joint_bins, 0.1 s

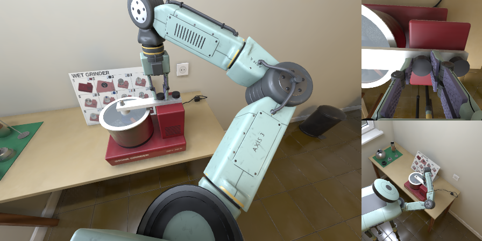R joints 37 113 -64 103 119 -108 -128, 620 146 1069, 0 0 -100, 39 -92 0, 29. Torso joints 617. Base. Head 8 47. Camera 235 11 1346, 67 9 -73, 14 -99 0

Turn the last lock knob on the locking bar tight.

130 133 124 127 132 132 165 39 128 128 128 128 128 128
